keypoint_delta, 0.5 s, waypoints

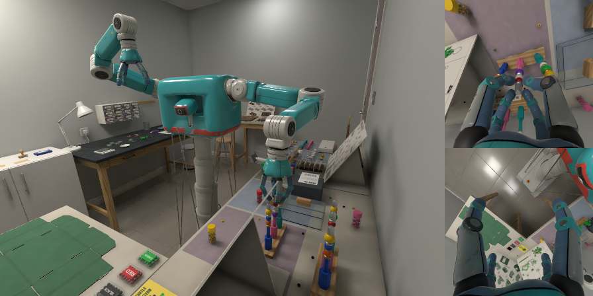R -365 -21 916, 0 100 0, 85 0 -53, 126, tips 0 -73 123, 72 0 123, 0 72 123, -72 0 123. L 148 338 565, -3 100 -5, 6 5 100, 21, tips 0 17 123, 17 0 123, 0 -17 123, -17 0 123. Base. Camera 496, -1 29 96, 100 5 0

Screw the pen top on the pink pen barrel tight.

R501500500499500500499500500 L500500500472499486525502512t500500500i500500500m500500500r501500500 B500500500
